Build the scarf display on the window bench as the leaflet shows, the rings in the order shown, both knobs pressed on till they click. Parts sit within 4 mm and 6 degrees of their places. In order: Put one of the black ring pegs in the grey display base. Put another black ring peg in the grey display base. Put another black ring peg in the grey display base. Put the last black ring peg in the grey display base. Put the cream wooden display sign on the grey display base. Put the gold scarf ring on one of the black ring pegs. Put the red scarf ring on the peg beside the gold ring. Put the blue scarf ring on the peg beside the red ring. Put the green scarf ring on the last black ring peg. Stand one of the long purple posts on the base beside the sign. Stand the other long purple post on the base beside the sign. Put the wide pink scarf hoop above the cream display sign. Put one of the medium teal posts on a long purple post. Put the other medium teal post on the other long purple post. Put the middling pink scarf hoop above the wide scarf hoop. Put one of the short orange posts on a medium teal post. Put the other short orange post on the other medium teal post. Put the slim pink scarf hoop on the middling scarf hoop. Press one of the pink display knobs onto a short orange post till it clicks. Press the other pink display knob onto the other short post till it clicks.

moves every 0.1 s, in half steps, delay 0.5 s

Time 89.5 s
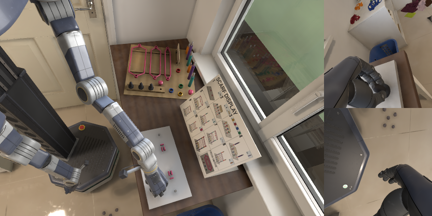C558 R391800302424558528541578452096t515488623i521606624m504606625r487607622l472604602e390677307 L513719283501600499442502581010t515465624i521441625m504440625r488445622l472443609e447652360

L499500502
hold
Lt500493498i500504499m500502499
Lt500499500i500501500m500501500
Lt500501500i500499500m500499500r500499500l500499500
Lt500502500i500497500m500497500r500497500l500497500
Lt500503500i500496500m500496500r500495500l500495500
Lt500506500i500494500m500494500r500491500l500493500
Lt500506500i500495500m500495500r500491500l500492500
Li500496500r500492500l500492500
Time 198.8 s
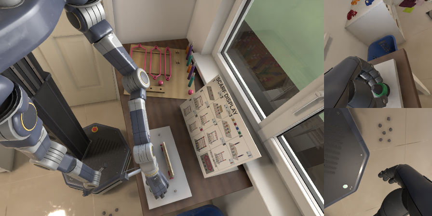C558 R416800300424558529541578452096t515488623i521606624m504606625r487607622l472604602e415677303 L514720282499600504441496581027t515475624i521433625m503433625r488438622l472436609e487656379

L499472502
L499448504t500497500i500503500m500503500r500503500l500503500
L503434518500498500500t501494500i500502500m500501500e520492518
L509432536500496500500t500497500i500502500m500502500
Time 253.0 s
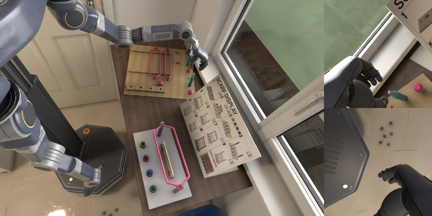C558 R415800298420558518547578458096t515488623i521606624m504606625r487607622l472604602e414677301 L568688437500600500400500507031t515476624i521431625m504430625r488430622l472427609e467654443

hold
L497496497
L498496495500502500500
hold
L498498499500500500500
hold
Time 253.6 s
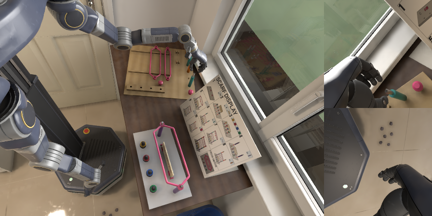C558 R415800298420558518547578458096t515488623i521606624m504606625r487607622l472604602e414677301 L568691437500600500400500507031t515476624i521431625m504430625r488430622l472427609e466655442

hold
L496524498
L496548498
L497558497e492510494
L497556497
L498550499
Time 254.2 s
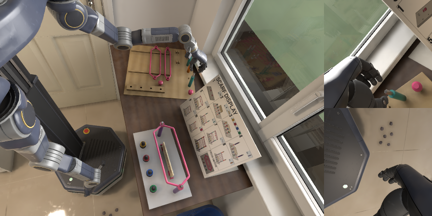C558 R415800298420558518547578458096t515488623i521606624m504606625r487607622l472604602e414677301 L568691437500600500400500508031t515476624i521431625m504430625r488430622l472427609e466655442

L498540499
L498522499
hold
hold
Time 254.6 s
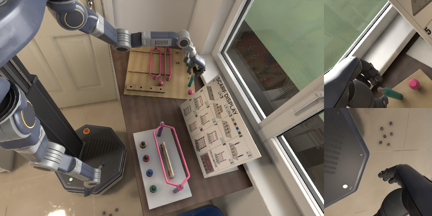C558 R415800298420558518547578458096t515488623i521606624m504606625r487607622l472604602e414677302 L568701436500600500400500508031t515476624i521431625m504430625r488430622l472427609e464657441

Lt500496500i500504500m500505500r500504500l500504500
Lt500495500i500505500r500505500l500505500
Lt500495500i500505500m500506500r500505500l500505500
Lt500496500i500505500m500506500r500505500l500505500
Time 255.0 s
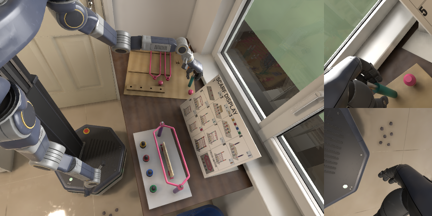C558 R415800298420558518547578458096t515488623i521606624m504606625r487607622l472604602e414677302 L568709437500600500400500508031t515476624i521431625m504430625r488430622l472427609e464658439

Lt500496500i500505500m500506500r500505500l500505500
Lt500496500i500505500m500506500r500505500l500505500
Lt500501500i500506500m500506500r500505500l500505500
Lt500496499i500502499m500501499r500506500l500506500
Lt501489497i500503498m500501498
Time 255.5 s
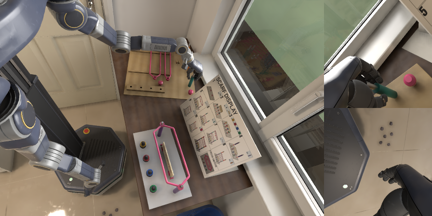C558 R415800298420558518547578458096t515488623i521606624m504606625r487607622l472604602e414677302 L568709437500600500400500508022t515472624i521435625m504435626r488434622l472432609e464658439

Lt501483495i500504498m500501498
Lt501487496
L496492498t500492498m501505499r500501500l500501500
L496486498i499507498m501505498
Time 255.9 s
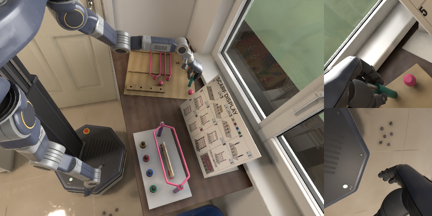C558 R415800298420558518547578458096t515488623i521606624m504606625r487607622l472604602e414677302 L568709437500600500400500508015t515471625i521441626m504442626r488441622l472439609e464658440

L498482499
L500480500i499506498
hold
hold
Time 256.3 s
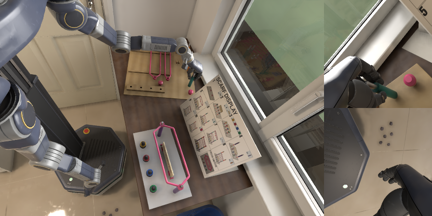C558 R415800298420558518547578458096t515488623i521606624m504606625r487607622l472604602e414677302 L568709437500600500400500508012t515467624i521439626m503439626r488445622l472443609e464658439

L496498498
hold
L496492498
L497470492500502500500
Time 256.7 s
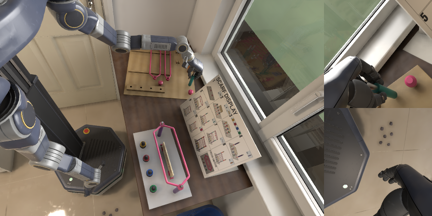C558 R415800298420558518547578458096t515488623i521606624m504606625r487607622l472604602e414677302 L568705437500600500400500508013t515468624i521440625m504440625r488446622l472444609e464658440

L496444483500506500500
L492428459500510500500
L487426435500512500500
L483434419500514500500t501490497m500504499e512492498
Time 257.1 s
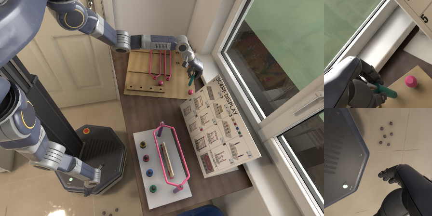C558 R415800298420558518547578458096t515488623i521606624m504606625r487607622l472604602e414677302 L568705436500600500400500508013t515468624i521440625m504440625r488446622l472444609e464658440

L482444411500514500500t501488496i500506498e513492495
L480452406500514500500t501487496i500507498m500505498e518494488
L481458402499516502500t501487496
L479462402499516502500
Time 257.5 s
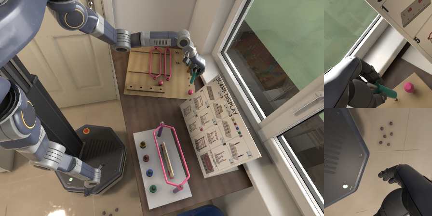C558 R415800298420558518547578458096t515488623i521606624m504606625r487607622l472604602e414677302 L566691428500600500401500514013t515468624i521440625m504440625r488446622l472444609e465657441

L479466402500516500500t501490497
L480466400500516500500t501492498i499506498m501504498
L480466400500516500500
L479466402500516500500e535480476
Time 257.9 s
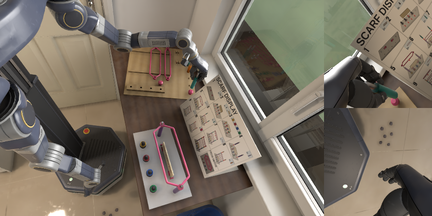C558 R415800298420558518547578458096t515488623i521606624m504606625r487607622l472604602e414677301 L563681410500600500403500524012t515467624i521440625m504440626r488446622l472444609e467656439

L479468402499516502500i500505498e535478474
L479468402497518501500e536478468
L480470402498518499500e536478463
Re500500500 L479472402500516500500
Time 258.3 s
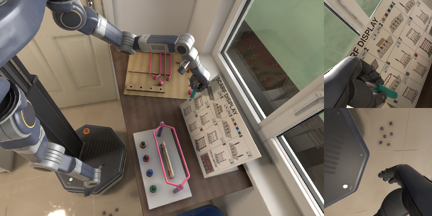C558 R415800298420558518547578458096t515488623i521606624m504606625r487607622l472604602e414677301 L559673388500600500407500536013t516468624i521440625m504440625r488446622l472444609e473654434

L478472399500516500500
L478474399500518500500
L480476400498518499500
L480478400498516499500
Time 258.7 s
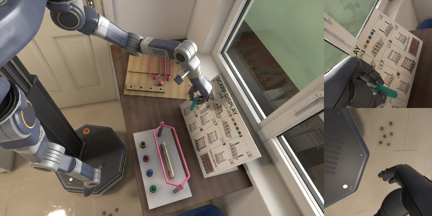C558 R415800298420558517547578458096t515488623i521606624m504606625r487607622l472604602e414677301 L555666365500600500412500548013t516468624i521440625m504440625r488446622l472444609e480650428

L478480399500516500500
L478484399500516500500e519466436
L478486399498514499500e515466437
L478490399498514499500t500489497i499506499e508468431
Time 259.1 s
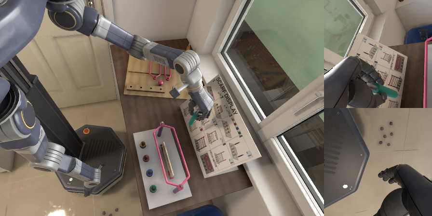C558 R415800298420558518547578458096t515488623i521606624m504606625r487607622l472604602e414677301 L550661343499600501419499559013t516468624i521440625m504440625r488446622l472444609e488644417

L478494399498514499500t500488496i499506498e502468425
L478498399498514499500t501487496i499507498m500505498e495466421
Re502500496 L478500399498514499500e489464419
L481512402498514499500
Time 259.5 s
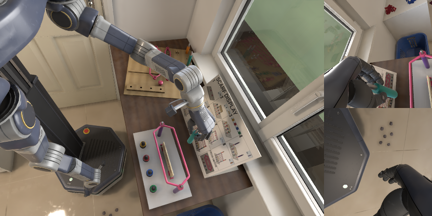C558 R415800298420558518547578458096t515488623i521606624m504606625r487607622l472604602e414677301 L546657320499600501427499569013t516468624i521440625m504440625r488446622l472444609e493637403

L483526414498512499500i500508497
L488540447499508497500
L495544481
L498530499
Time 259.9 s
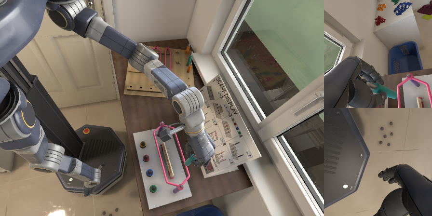C558 R415800298420558517547578458096t515488623i521606624m504606625r487607622l472604602e414677301 L542656296499600500435499576012t515467624i521440625m504440625r488446622l472444609e494629386

L500510504t500492498i499505499m500504499
hold
L498498504
L497498503m501504498
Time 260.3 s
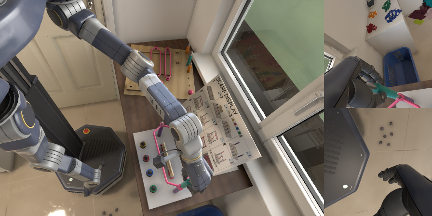C558 R415800298420558518547578458096t515488623i521606624m504606625r487607622l472604602e414677301 L539663280499600500441499581012t515467624i521440625m504440625r488446622l472444609e489624370

L498500506
L497504507
L498506506
L498508504
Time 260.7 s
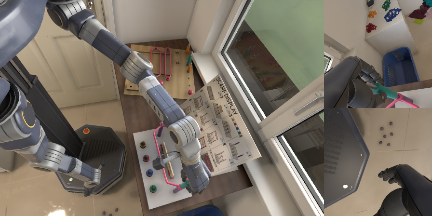C558 R415800298420558518547578458096t515488623i521606624m504606625r487607622l472604602e414677302 L539666280499600500441500581013t515468624i521440626m503440626r488446622l472444609e488626370

L497508501
L497508501
L497508503
L498510504
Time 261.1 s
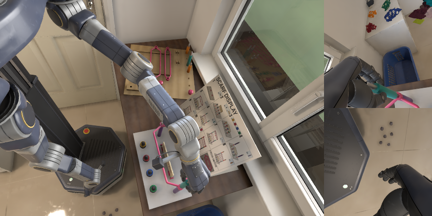C558 R415800298420558518547578458096t515488623i521606624m504606625r487607622l472604602e414677301 L539667281499600500441500581013t515468624i521440626m504440626r488446622l472444609e488627371

L498510504
L497508501
L497508501
L497508501
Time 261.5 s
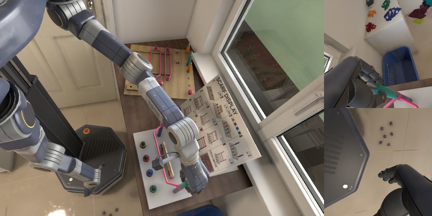C558 R415800298420558518547578458096t515488623i521606624m504606625r487607622l472604602e414677301 L539669281499600500441500581013t515468624i521440626m504440626r488446622l472444609e488628371

L498504504
L498502504t501490497
Lt501489497i500506498
Lt501487496i500507497m500505498
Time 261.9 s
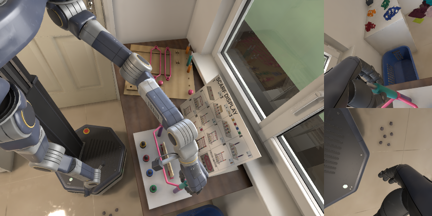C558 R415800298420558518547578458096t515488623i521606624m504606625r487607622l472604602e414677301 L539672281500600500441500581013t515468624i521440626m504440626r488446622l472444609e487629371

Lt501490497i500506498m500504499
Lt500497499i500502500m500501500
Lt500501500i499499500m500499500r500499500l500499500
Lt500502500i499498500m500498500r500497500l500497500
Lt500503500i500496500m500496500r500496500l500496500
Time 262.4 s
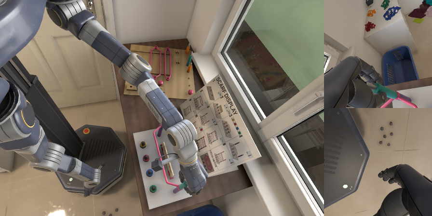C558 R415800298420558518547578458096t515488623i521606624m504606625r487607622l472604602e414677301 L539672281500600500441500581012t515468624i521440625m504440625r488446622l472444609e487629371

Lt500504500i500495500m500495500r500495500l500495500
Lt500506500i500493500m500493500r500491500l500489500
Lt500504500i500495500r500491500l500489500
Lr500492500
Lr500495500
L498494504
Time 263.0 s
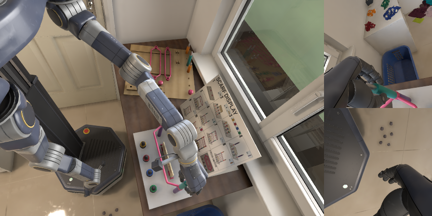C558 R415800298420558518547578458096t515488623i521606624m504606625r487607622l472604602e414677301 L539673281499600500441500581019t515471624i521437625m504437626r488442622l473440609e487629371

L497470503
L497444501
L499430502
L498428510t500501500i500499500m500499500r500499500l500499500
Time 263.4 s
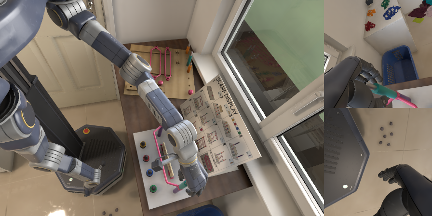C558 R415800298420558518547578458096t515488623i521606624m504606625r487607622l472604602e414677301 L539673281499600500441500581029t515475624i521431625m504431626r488433622l473429609e487629371

L502440540499494502500e522488534
L509460574499486502500
L514486598500484500500
L514504609500482500500
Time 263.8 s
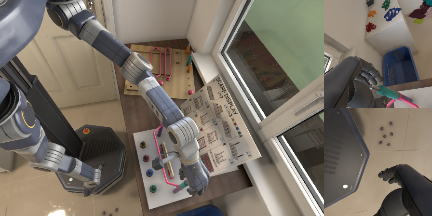C558 R415800298420558518547578458096t515488623i521606624m504606625r487607622l472604602e414677302 L539667281500600500441500581030t515476624i521431625m504431626r488431622l473429609e488627371

L513514610502482501500
L512518608502482501500e498538580
L513518606502480501500e494536578
Re498500504 L514516609502480501500e488536573
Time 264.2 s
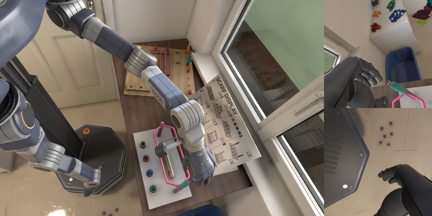C558 R415800298420558518547578458096t515488623i521606624m504606625r487607622l472604602e414677302 L540654289499600499437500578031t515476624i521430626m504430626r488430622l473428609e492625378

L514516609502480501500e481534568
L513516606500478500500e478532565
L513516606500478500500
L515516607502478501500
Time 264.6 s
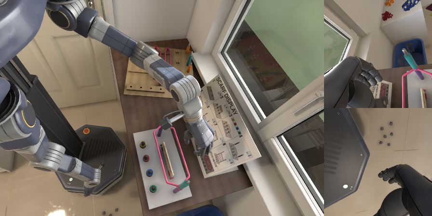C558 R415800298420558518547578458096t515488623i521606624m504606625r487607622l472604602e414677301 L543656313500600499427500568031t515476624i521430626m504430626r488430622l473428609e494635397

L513514606501478503500
L513514606500478500500
L513516606500478500500e468518547
L515514605502476501500e470514544
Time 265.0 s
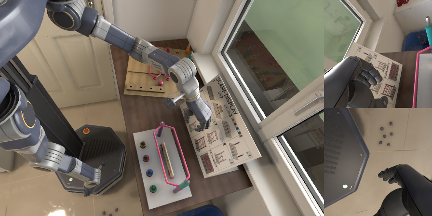C558 R415800298420558517547578458096t515488623i521606624m504606625r487607622l472604602e414677302 L547660336500600499417501555031t515476624i521430626m504430626r488430622l473428609e489643413

L514514604502476501500e469514537
L514514604502478501500e468514534
L515514605500478500500e469512532
L515514605500476500500e472510529
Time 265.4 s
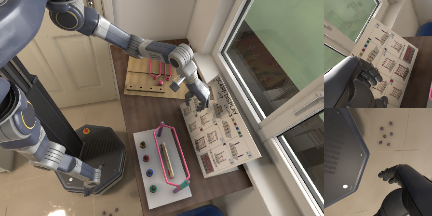C558 R415800298420558518547578458096t515488623i521606624m504606625r487607622l472604602e414677302 L551664363500600499408500538031t515476624i521430626m504430626r488430622l473428609e480651427

L513516606502476501500e474508526
L513516606503478499500e476506525
L514514604501478498500e479502524
L514514604500478500500
